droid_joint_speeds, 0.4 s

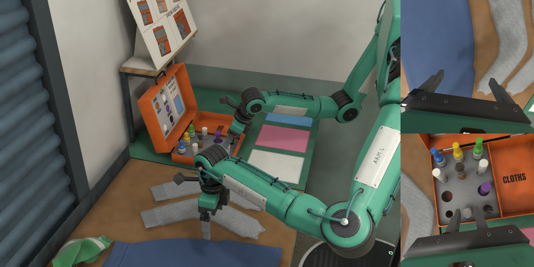R joints 18 -3 -32 90 -6 -86 32, 601 -21 75, 42 0 -91, 0 -100 1, 32. L joints 22 53 -31 99 56 -92 26, 522 419 115, 0 0 -100, 0 -100 0, 110. Torso joints 770. Base. Camera 251 1264 999, 28 -78 -55, -95 -32 -3

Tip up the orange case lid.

[0.03, 0.00, 0.03, 0.19, 0.02, -0.21, -0.05, 0.71, 0.00, 0.00, 0.00, 0.00, 0.00, 0.00, 0.00, 0.00, 0.000, 0.000, 0.000, 0.000]
